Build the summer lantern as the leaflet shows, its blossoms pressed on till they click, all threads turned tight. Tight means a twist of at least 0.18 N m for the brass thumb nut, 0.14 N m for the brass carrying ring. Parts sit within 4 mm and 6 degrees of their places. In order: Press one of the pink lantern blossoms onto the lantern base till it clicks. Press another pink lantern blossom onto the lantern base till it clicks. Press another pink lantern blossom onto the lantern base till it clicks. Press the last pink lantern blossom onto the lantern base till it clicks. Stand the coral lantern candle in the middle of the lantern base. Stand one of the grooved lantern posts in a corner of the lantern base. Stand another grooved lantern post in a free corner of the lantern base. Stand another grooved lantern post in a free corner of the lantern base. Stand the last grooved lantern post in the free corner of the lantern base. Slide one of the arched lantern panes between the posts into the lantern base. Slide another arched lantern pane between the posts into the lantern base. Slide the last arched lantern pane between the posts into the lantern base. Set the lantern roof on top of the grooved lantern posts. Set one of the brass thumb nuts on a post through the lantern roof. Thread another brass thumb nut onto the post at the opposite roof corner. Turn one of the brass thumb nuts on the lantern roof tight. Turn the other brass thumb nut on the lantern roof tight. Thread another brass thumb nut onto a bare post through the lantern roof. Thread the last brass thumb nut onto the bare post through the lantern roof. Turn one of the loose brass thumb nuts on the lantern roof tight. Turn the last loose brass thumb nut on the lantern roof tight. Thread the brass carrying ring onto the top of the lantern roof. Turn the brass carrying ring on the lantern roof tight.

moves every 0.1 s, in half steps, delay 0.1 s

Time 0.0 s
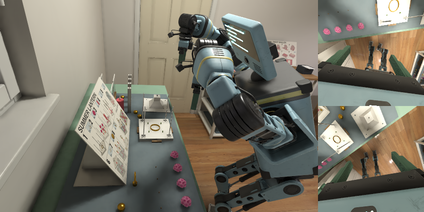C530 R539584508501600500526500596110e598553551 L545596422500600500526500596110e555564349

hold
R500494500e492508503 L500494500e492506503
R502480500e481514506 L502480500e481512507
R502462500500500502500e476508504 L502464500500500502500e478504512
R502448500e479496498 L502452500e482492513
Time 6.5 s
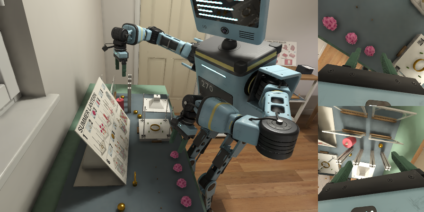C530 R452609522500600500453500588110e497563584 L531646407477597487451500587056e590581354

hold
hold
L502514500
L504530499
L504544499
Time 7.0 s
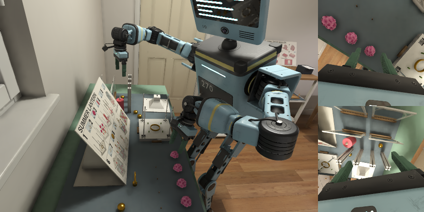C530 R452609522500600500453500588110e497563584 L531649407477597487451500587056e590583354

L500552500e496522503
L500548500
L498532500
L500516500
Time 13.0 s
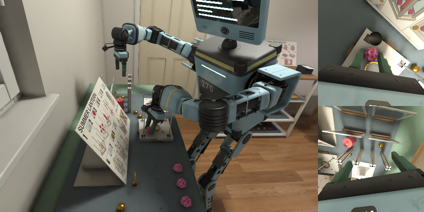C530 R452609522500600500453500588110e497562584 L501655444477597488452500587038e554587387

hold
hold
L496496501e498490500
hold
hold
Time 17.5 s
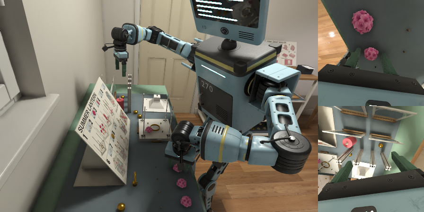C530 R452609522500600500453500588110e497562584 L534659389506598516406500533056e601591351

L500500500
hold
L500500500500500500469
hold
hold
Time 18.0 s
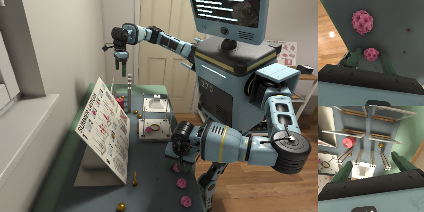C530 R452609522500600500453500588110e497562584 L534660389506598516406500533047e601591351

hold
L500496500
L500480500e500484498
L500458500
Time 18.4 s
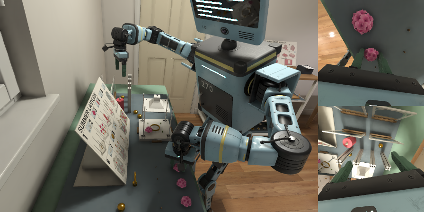C530 R452609522500600500453500588110e497562584 L534659389506598516406500533037e601591351

L500432500
L500412502
L499400508
L497398517e492454501
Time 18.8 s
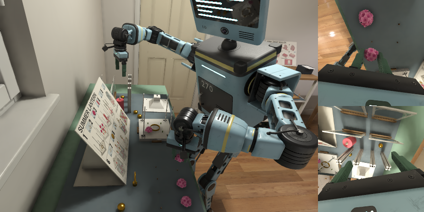C530 R452609522500600500453500588110e497562584 L534640390505599516406500533037e601583350

L493402530e481454506
L490408545e468458512
L489422561e457464518
L483430574e449464523
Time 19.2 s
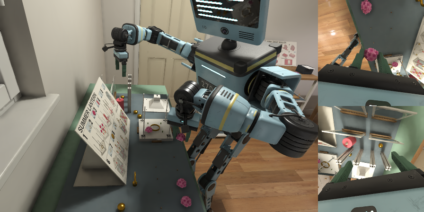C530 R452609522500600500453500588110e497562584 L532622397505599516406500533037e597575351

L481448587e442472529
L478460593e437470536
L477470598e433476543
L477478600e433480547
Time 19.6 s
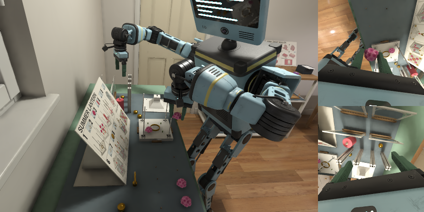C530 R452609522500600500453500588110e497562584 L528610417506599516406500533037e585568357

L477480600
L477482600
L477488600
L477502600
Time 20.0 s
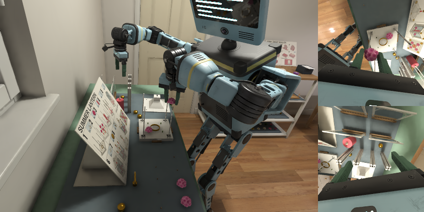C530 R452609522500600500453500588110e497562584 L523606439506599516406500533037e570564369

L477522596
L479546587
L484570568e463526545
L488586547
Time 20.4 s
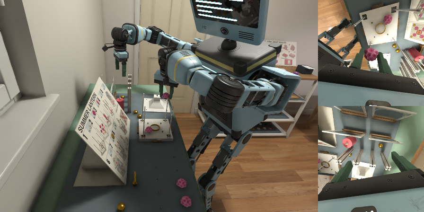C530 R452609522500600500453500588110e497562584 L518613459506598516406500533037e557565384

L494598523
L496602509
L498600502
L500594500e498546502
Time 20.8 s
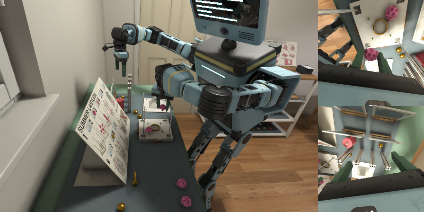C530 R452609522500600500453500588110e497562584 L517635464506598517406500533037e553575388

L500572500
L500548500
L500524500
hold
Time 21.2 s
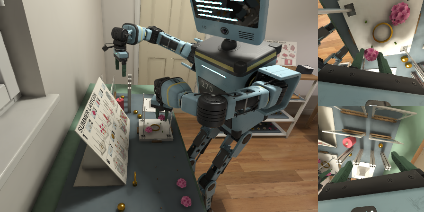C530 R452609522500600500453500588110e497562584 L517649464506598517406500534037e553583389

hold
L498508500
L494516501
L496518503
L498516502
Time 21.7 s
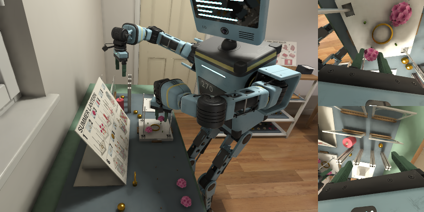C530 R452609522500600500453500588110e497562584 L517651464506598517406500533037e552585389

L500516500
L500514500
L500516498
hold
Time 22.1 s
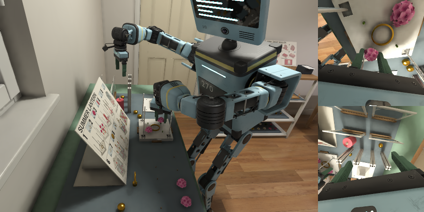C530 R453609522500600500453500588110e497562584 L517653464506598517406500533037e552586390

hold
hold
L498510498
L498518498
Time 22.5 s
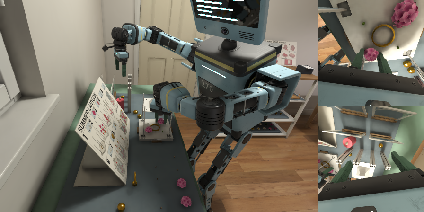C530 R452609522500600500453500588110e497562584 L517655464506598517406500534037e552587390

L498522498
L496524499
L496526499
L496528499
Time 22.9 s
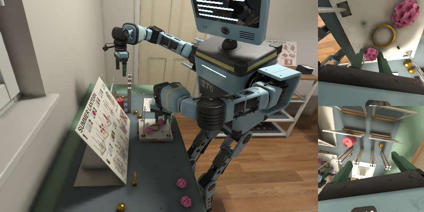C530 R453609522500600500453500588110e497562584 L517655464506598517406500534037e553588390

hold
L496526499
L496520499
L496512499
L496506499
L496502499
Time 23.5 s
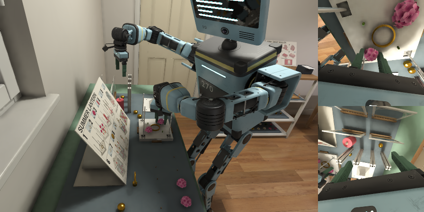C530 R453609522500600500453500588110e497562584 L517655464506598517406500534037e552588390

L496500499
hold
hold
L496498499
L496496499
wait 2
L500500500
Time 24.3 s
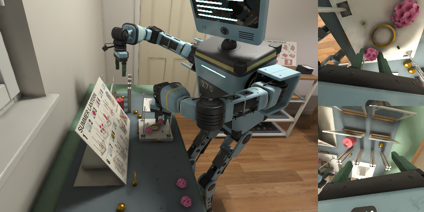C530 R452609522500600500453500588110e497562584 L517655464506598517406500533037e553588390

hold
hold
hold
L500500500500500500510
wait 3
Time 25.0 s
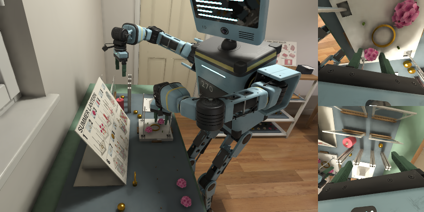C530 R452609522500600500453500588110e497562584 L517655464506598517406500533047e553588390

L500492500
L498472500
L498448498
L500428500
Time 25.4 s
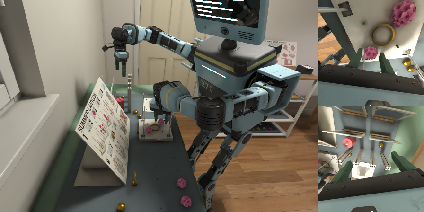C530 R452609522500600500453500588110e497562584 L516651464506598517406500533047e553585389

L500414500
L500404500e500442500
L502400498500502498500
L504398491500504500500
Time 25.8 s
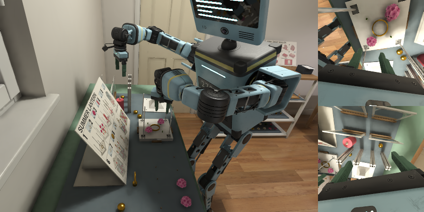C530 R452609522500600500453500588110e497562584 L516634464505598517406500533047e553576389

L506402479500510500500
L509414460500520500500
L512432445500528498500
L514458432500532498500
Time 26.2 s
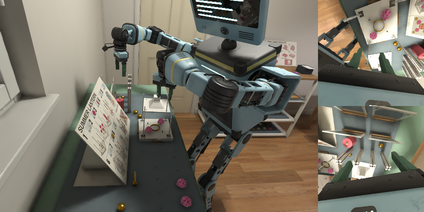C530 R452609522500600500453500588110e497562584 L517613459507598516409499541047e555566386

L515482428500534500500
L517500426500536500500e533508455
L517512424500536500500e533512457
L515520424500536500500e533516459
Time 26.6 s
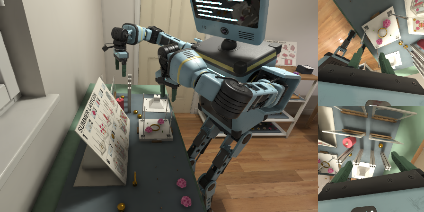C530 R452609522500600500453500588110e497562584 L521607442511598513425499566047e564567374

L515524426500536498500
L515526426500536498500
L515526424498536500500
L515524424498536500500
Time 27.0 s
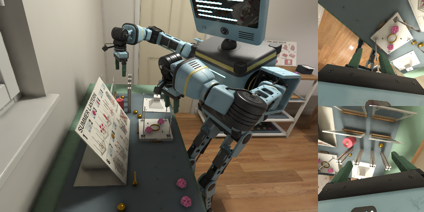C530 R452609522500600500453500588110e497562584 L524612427515598510442500582047e570570368

L515524426500536500500
L515526426500536500500e539510471
L515526424500536500500e544492472
L513524426500536500500e542490474
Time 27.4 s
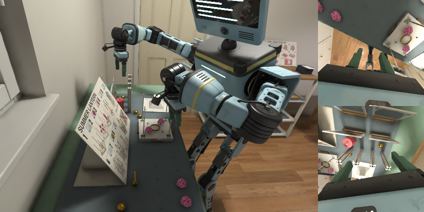C530 R452609522500600500453500588110e497562584 L528618411516598506467500594047e579574360

L513524425500536500500e540502476
L515526424500536500500e539512479
L515524426498536500500e537512481
L515528426498536500500e537512481
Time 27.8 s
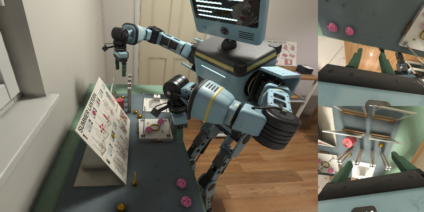C530 R452609522500600500453500588110e497562584 L531623394517598501494500600047e588574355

L513530426500536500500
L511540427500534500500
L511554435500530500500
L510566452500524500500
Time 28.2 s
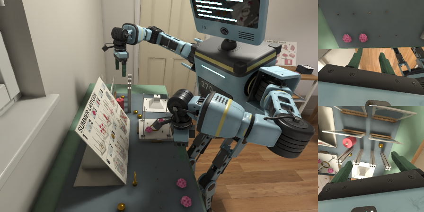C530 R452609522500600500453500588110e497562584 L534630378517598496521500598047e596577351

L506566468498516500500
L503556483
L499538494500502502500
L498518498
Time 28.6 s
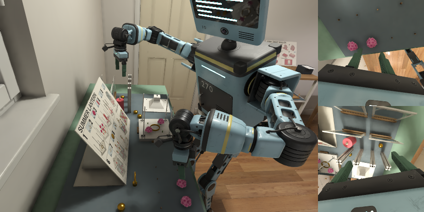C530 R452609522500600500453500588110e497562584 L535644370517598494533500594047e599583350

L500504500
hold
hold
L504514501500500500509
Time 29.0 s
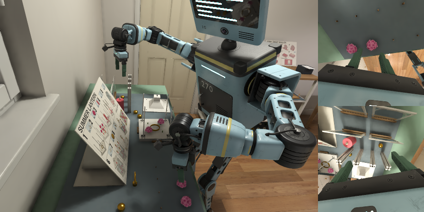C530 R452609522500600500453500588110e497562584 L535646370516599494533500594047e600585350

L506530501e502504500
L506546499
L502552498
L500548500
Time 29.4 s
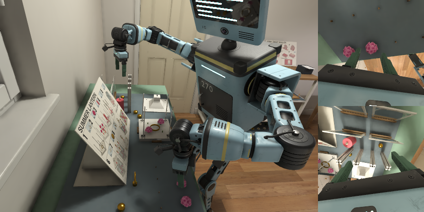C530 R452609522500600500453500588110e497562584 L536654370516599494533500594056e600586350

L498532500
L498516500
hold
hold
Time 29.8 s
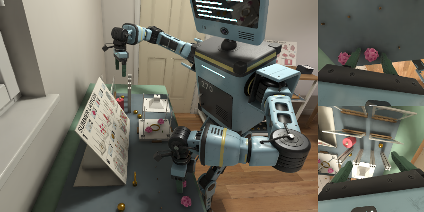C530 R452609522500600500453500588110e497562584 L536660370516599494533500594056e600589351

hold
L502500500500500498469
hold
L500500500500500500500
hold
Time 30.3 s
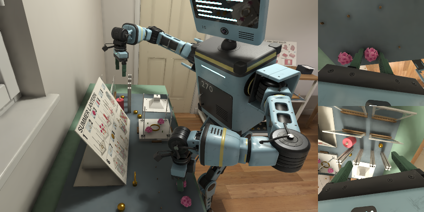C530 R452609522500600500453500588110e497562584 L537660370517598494533500594039e599589351

L500490500
L500470500
L486454511
L460448528
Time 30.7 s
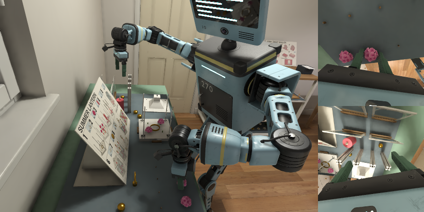C530 R452609522500600500453500588110e497562584 L536655370516598494533500594039e599587351

L437452544
L422462555e421482535
L419470557e416482544
L419470557
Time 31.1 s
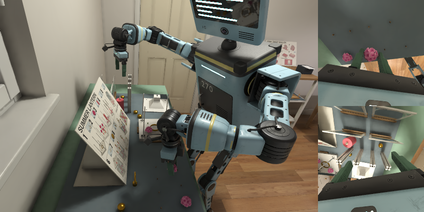C530 R452609522500600500453500588110e497562584 L524647378517598494533500594039e587585355

L422470563
L427470568
L439466576
L458464585
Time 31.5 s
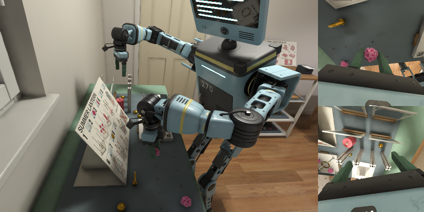C530 R452609522500600500453500588110e497562584 L505639394517598494533500594039e566582371

L482464593e461478544
L503464595
L521466594
L537472593
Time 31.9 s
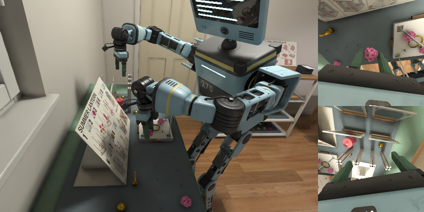C530 R452609522500600500453500588110e497562584 L502632412516598494533501594039e560578378

L547478591
L549486589e487492519
L546510585e484502521
L540540576
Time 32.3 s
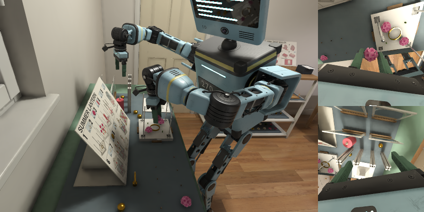C530 R452609522500600500453500588110e497562584 L511627432516599494533500594039e557577382

L531568557
L518582533
L509580517
L503562506
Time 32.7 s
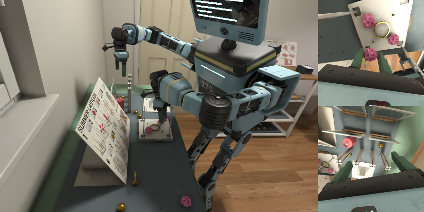C530 R452609522500600500453500588110e497562584 L518640445516598494533500594039e554584386

L500536500
L500516498
hold
hold
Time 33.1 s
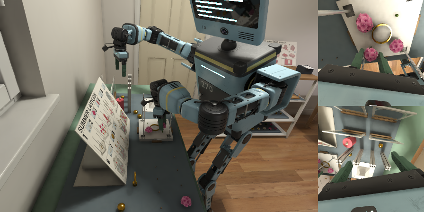C530 R452609522500600500453500588110e497562584 L518649446516599495533500594039e555589386

hold
L502506500
L504514499
L504518499
L502518500
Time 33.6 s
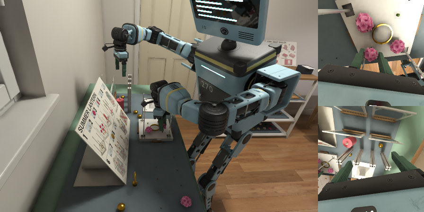C530 R452609522500600500453500588110e497562584 L519651446516599495533500594039e555590386

L500516500
L498514500500500502500e500500500
L498512500
hold
